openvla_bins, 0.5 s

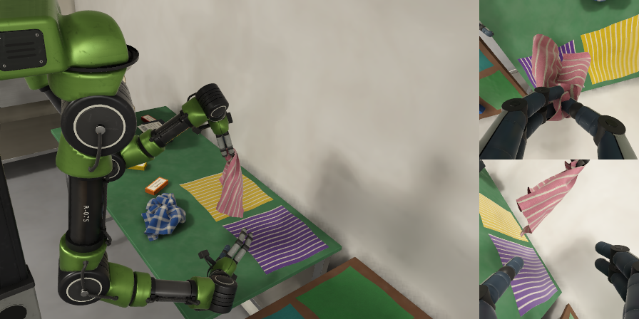R -10 248 1302, 34 -57 75, 55 -53 -65, 89, tips 0 -54 146, 12 53 147, -12 53 147. L -39 -25 1397, 22 79 57, -16 -54 82, 0, tips 0 7 144, 12 -3 146, -12 -4 147. Base. Camera 1071, 9 -85 -52

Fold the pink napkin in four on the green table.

109 129 138 131 110 196 181 128 128 128 128 128 128 128 128 128 134 130 135 130 107 107 0 128 128 128 128 128 128 128 128 128 128 128 128
